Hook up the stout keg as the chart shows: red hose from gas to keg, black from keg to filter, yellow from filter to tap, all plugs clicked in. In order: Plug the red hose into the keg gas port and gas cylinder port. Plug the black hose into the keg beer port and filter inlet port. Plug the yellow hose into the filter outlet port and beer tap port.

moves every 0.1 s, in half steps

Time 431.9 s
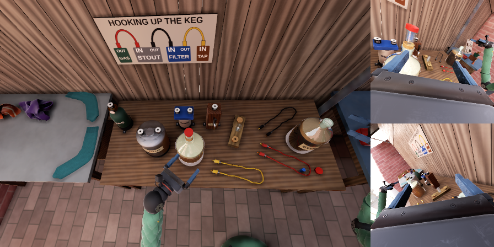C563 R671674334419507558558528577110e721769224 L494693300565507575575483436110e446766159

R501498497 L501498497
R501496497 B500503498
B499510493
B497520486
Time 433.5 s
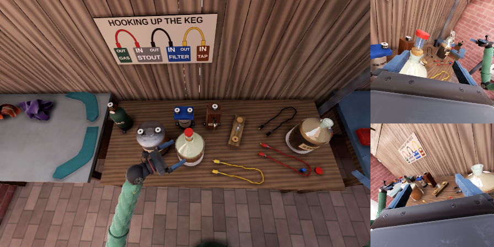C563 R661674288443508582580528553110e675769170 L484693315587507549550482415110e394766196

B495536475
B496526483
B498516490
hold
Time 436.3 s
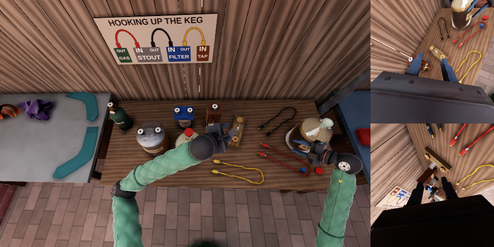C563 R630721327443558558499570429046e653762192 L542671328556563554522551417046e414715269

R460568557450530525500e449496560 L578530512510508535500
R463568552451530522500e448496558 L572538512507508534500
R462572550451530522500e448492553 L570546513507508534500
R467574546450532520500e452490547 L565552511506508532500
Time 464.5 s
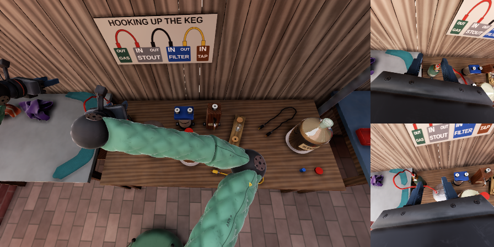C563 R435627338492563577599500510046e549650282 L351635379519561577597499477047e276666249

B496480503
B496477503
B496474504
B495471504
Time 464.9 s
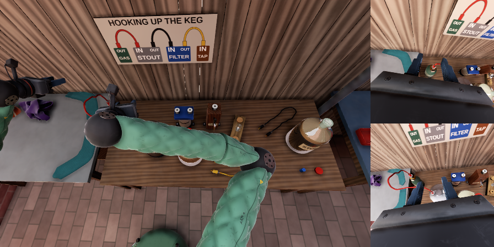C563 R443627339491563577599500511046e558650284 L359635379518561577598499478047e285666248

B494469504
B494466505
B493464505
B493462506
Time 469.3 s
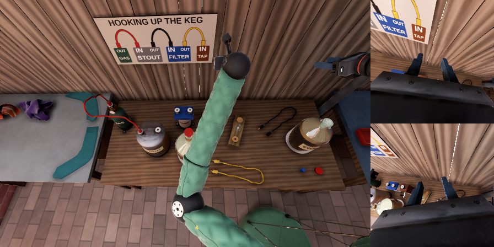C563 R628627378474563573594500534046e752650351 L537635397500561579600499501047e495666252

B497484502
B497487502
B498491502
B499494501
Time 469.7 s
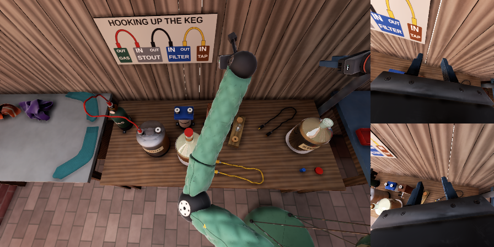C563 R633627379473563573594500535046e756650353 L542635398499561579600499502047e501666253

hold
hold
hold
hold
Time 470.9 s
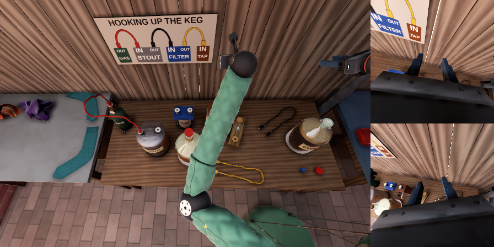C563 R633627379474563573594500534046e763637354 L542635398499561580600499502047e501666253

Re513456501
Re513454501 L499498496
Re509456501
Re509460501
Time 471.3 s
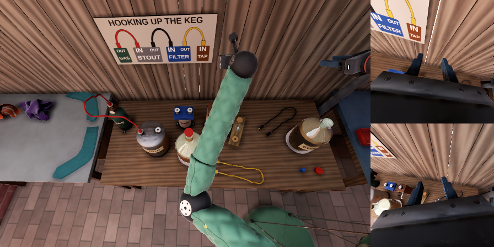C563 R633627379473563573594500534046e767626354 L542635398499561579600499502047e501666253

Re506458500
Re508456499
Re504458500 Le507502506
Re503462501
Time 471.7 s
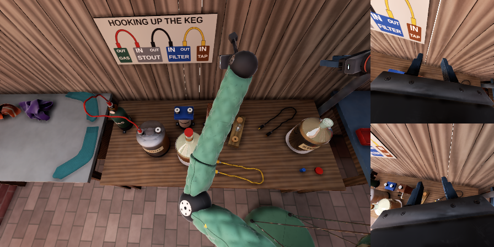C563 R633627379473563573594500534046e770616353 L542635398499561580600499502047e501666253

Re501458497
R499496496e499458498
Re499460498
Re499462498
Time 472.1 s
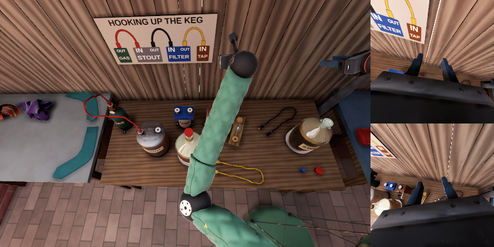C563 R633627379473563573594500534046e772606352 L542635398499561579600499502047e501666253

Re501462497
Re497460497
Re495462498
Re497460497
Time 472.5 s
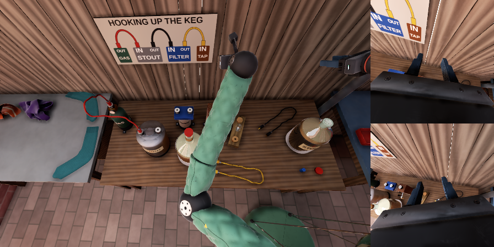C563 R633627379473563573594500535046e773596350 L542635398499561579600499502047e501666253

Re494458496
Re494458496
Re492460497
Re490458496
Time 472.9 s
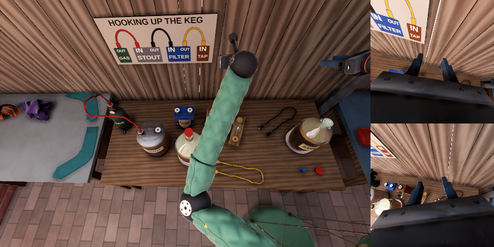C563 R633627379473563573594500535046e773586348 L542635398499561580600499502047e501666253

Re491458495
hold
hold
hold
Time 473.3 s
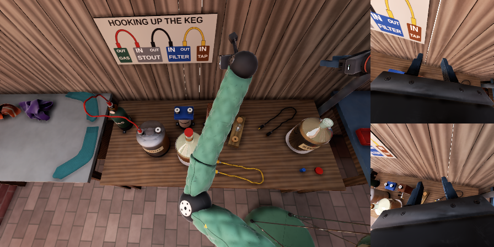C563 R633627379473563573594500535046e773581347 L542635398499561580600499502047e501666253

Re489496504
hold
hold
R501498493496500501500 L504504494492502507500
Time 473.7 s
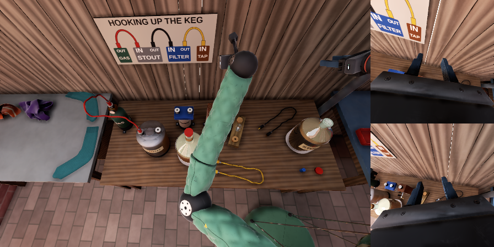C563 R633627379473563573594500535046e773580346 L542635398499561579600499502047e501666253

R504504490490502502500 L516520491484506515500
R512512487484504502500 L539544491477510522500
R519520482480504504500 L558572488472512526500
R523524478481504506500 L568584486470514527500
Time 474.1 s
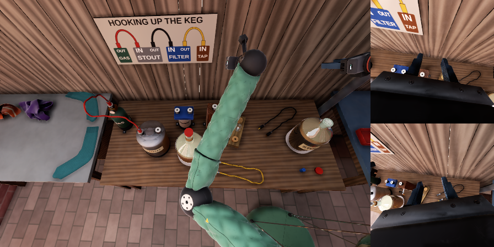C563 R636630377473571566595506532046e776582345 L550645396494572569599514494047e503662258

R524526475481502506500 L571592484470514527500
R524524473478502505500 L571594484471514525500
R525524471477504503500e520514492 L572598482470514521500
R525524471479506502500e519514493 L568594481470514521500
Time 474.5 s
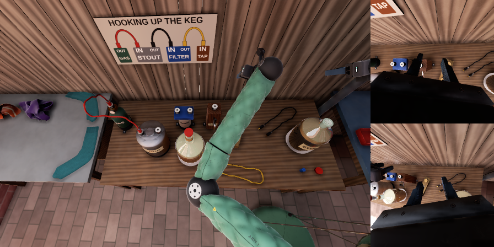C563 R641636372472579554595514528046e782586342 L566667394485584552593530479047e509662264

R522524469477506503500e519516493 L569596483470514521500
R521524472476504503500e516516491 L569596483469516519500
R521524472476504503500 L569594483470516516500
R519526473476506503500 L568594481470514516500
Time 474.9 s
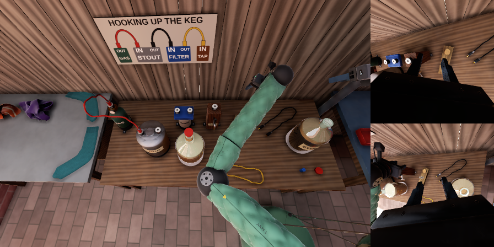C563 R647642366472587541595521521046e788589339 L581689391477591534584536460047e519665273

R517528472476506503500 L569598479469514515500e556492547
R514530475477506503500 L565594480471514514500e555488545
R510530477477506501500 L562592482472516511500e568510541
R506532478477506501500 L565598478471516509500e580528539
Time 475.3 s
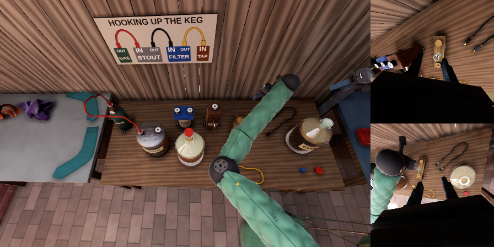C563 R650650362472592526596526512046e791592338 L596711387469594516575534443047e531665281

R504532479477506501500 L565600478470514510500e587528538
R505534481477506501500 L565598478470514510500e595530537
R504536483477506501500 L561594480470516510500e598530534
R500538485477506501500 L558600479467518509500e606530533
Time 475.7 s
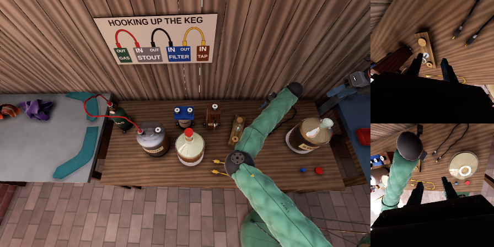C563 R651657358472595512596528504046e791596338 L608730384464593500567526430047e548671288

R498538486477506501500 L553600481465518510500e614528532
R497534488478506500500 L538584482466516507500e610522527
R497530488482506499500 L530572484465514505500e608518521
R498518490487504499500 L513548490474512504500
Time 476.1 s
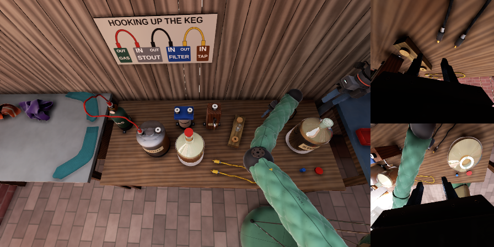C563 R651666356472596496596528494046e790598339 L619754380456587478554506416047e569676293

R498510494491502499500 L503528492484508502500
R498502494496502500500 L500512494492504501500
hold
hold
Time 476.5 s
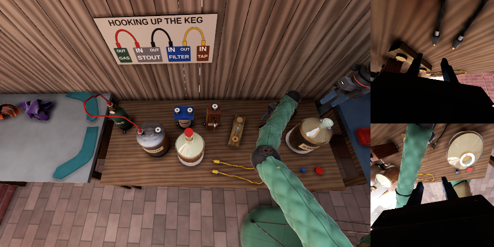C563 R651668356472596492596527491046e789599340 L620758379454584472551500414047e575677294

hold
L496516495501500502500
L495536493499500503500
L495552493497500503500
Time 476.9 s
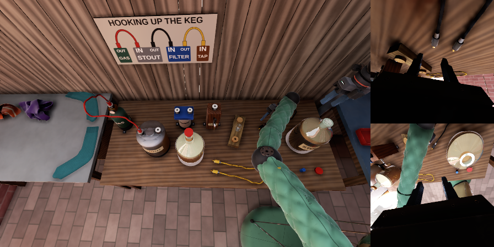C563 R651668356472596492596527491046e790599340 L620762379453583472551500414047e577678294

L496558495
L499554496501500502500
L498542494
L500526496
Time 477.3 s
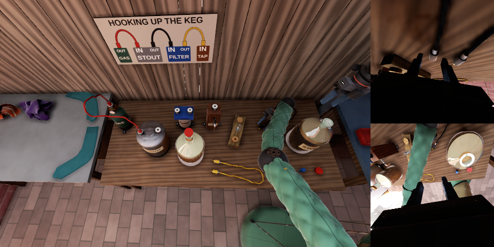C563 R651668356472596492596527491046e790599340 L619774379451582471551500414047e584682293

L499514496502500499460
L499504496500500500460
L500498496500500500460
L499500496502500499473
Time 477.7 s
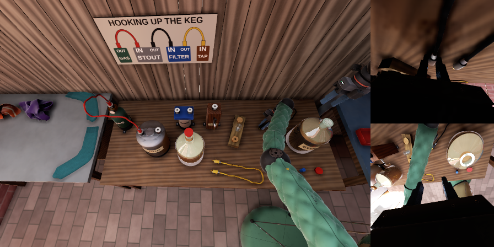C563 R651668356472596492596527491046e789599340 L619776378451582471551500414019e586683293

hold
L499498496500500500500
R499498498 L499496496
R499502498496500500500 L496478500
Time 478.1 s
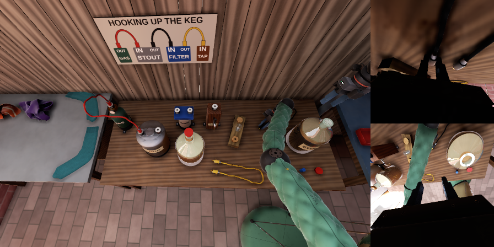C563 R651668356472596492596527491046e789599340 L619776379451582471551500414018e586683292

R499508496489502500500 L488456507503500501500
R499524496482504499500 L473432524504498500500
R499544498480506497500 L458416541504496500500
R500564500477506496500 L446410554504496500500e505454524
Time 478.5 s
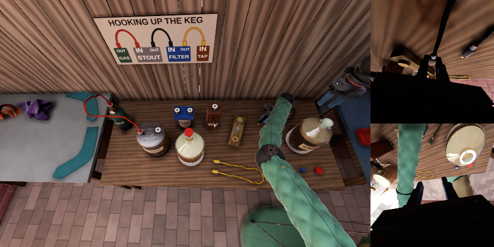C563 R651674356473594481596525486046e788602341 L613764384451583473553503415018e579676295

R499578503477506496500 L444412559507496501500
R491588504480506497500e464530528 L449414555507496501500
R483600507484504498500e455530533 L457412550507496501500
R473606509488504498500 L471412540507498501500
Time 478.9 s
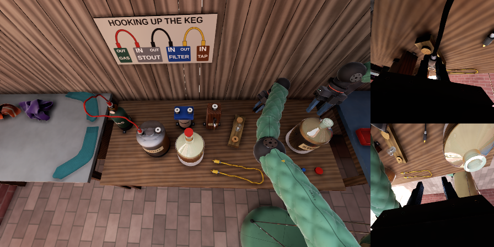C563 R650694358474591468596520478046e781608346 L603745397452584475555507417018e576665299

R467610509488504498500 L482416531507498501500
R463612511491502499500 L491422521505498502500e521468520
R462608513491502499500e425554539 L498426516504498500500e521472515
R460606514490504497500e422552536 L502432510504498500500
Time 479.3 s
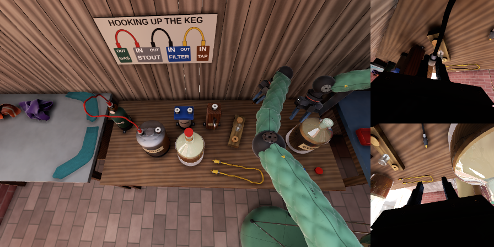C563 R642720361474588460595516475046e768619354 L600729403451584478556511418018e572657302

R458608513488504498500e412566533 L501432508
R457612511486504497500 L504438505503498501500
R460606512481504497500 L506442504
R468596506476506495500 L505456502
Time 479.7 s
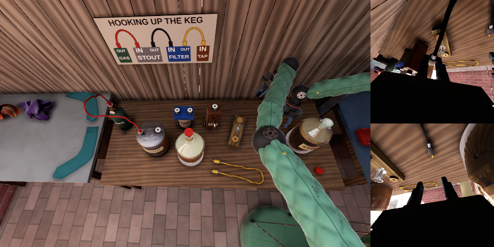C563 R633744364476583450595510471046e751633360 L601716405451585479557513419018e571650304

R477578503474506493500 L504464500
R485552500479506496500 L503476497
R494526496483504496500 L500488496
R498508494490502497500
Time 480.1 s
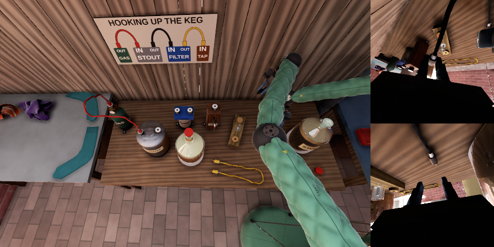C563 R630757365477574437594501466046e741645360 L602711406451584479557513419018e571647304

R499500496 L500496496
hold
hold
hold
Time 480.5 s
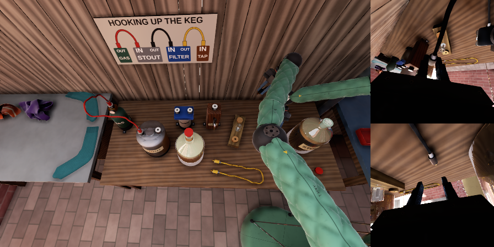C563 R630758364477573436594500466046e740646360 L602711406451584479557513419018e571647304

hold
hold
hold
hold
R506514489502490499500
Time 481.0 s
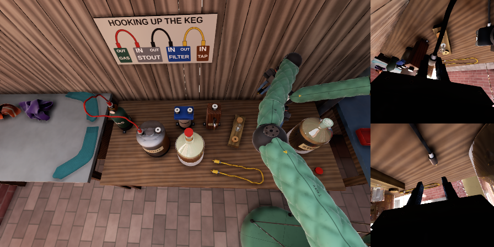C563 R629758365477573436594500466046e740646360 L602711406451584479557513419018e571647304

R510536481502482499500
R510552481502480499500
R507556486502484499500
R506554489e459536499
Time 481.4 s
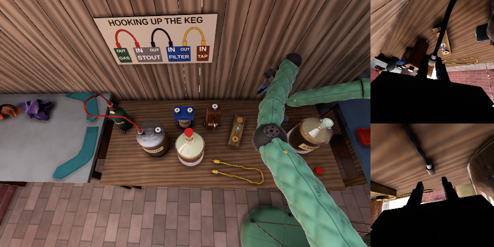C563 R632768362485574435598500478046e735651360 L602711406451584479557513419018e571647304

R501544493500496500500e462534498
R499524498
R501514497502500499460
R501506497502500499460
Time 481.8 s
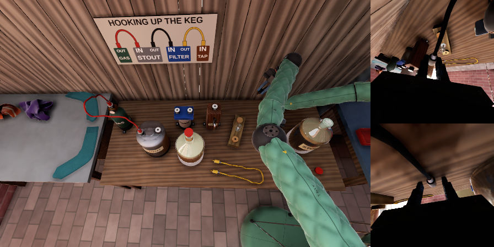C563 R632776361486574434598500480046e731655359 L602711406451584479557513419018e571648305

R499500498500500500460
hold
R499496498500500500475
hold
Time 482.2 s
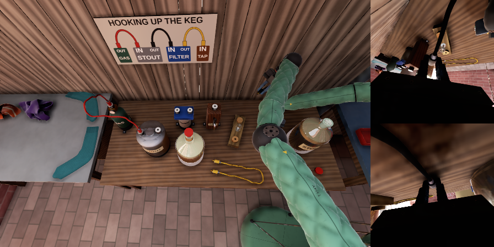C563 R632776361486574434598500480018e731655359 L602711406451584479557513419018e571648305

R499494496 L500494496502498499500
R499486496 L499484496511494500500
R497478497 L492470497522488502500e484482498
R488464496503500501500 L477454490537480500500e446472494
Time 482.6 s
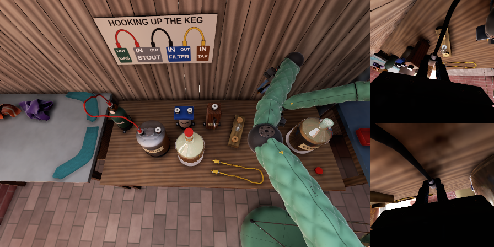C563 R631773361486574434598500480018e732654360 L601707406451586486562523425018e566646304

R478452494503498503500 L463440483548474500500e415480476
R467444492506498504500 L440436470553470498500e397496464
R456440492507496506500 L424436462554470495500e387506451
R449440492509496507500 L413444455550472495500
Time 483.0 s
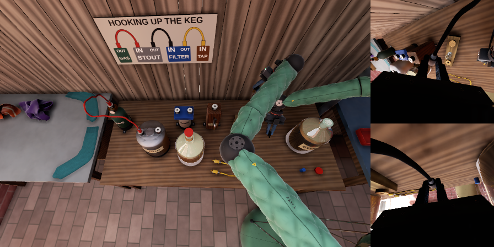C563 R623762360485577438598505482018e732647362 L587694400453588511576546454018e539643294

R446442494511496511500 L407448451547472494500
R443442493514494514500 L402450449545474493500
R441442492516492513500 L401454447541478490500
R437442493519490514500 L398458444539480489500
